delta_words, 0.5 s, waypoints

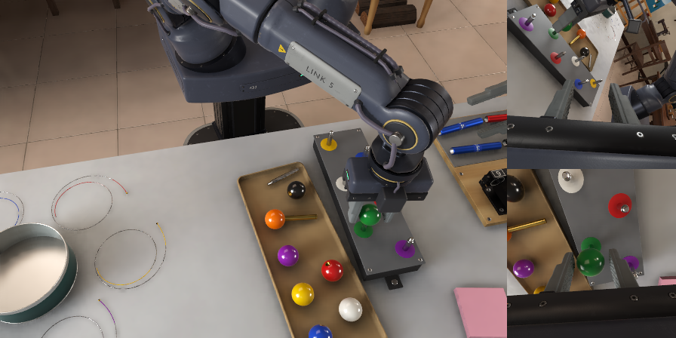R 186 580 346, -1 100 0, 100 1 2, 45. L 358 478 464, -90 42 -11, -40 -72 57, 45. Camera 664, 0 80 60, 100 0 0

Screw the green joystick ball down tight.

R near 1 ccw 37 close 40 L right 0
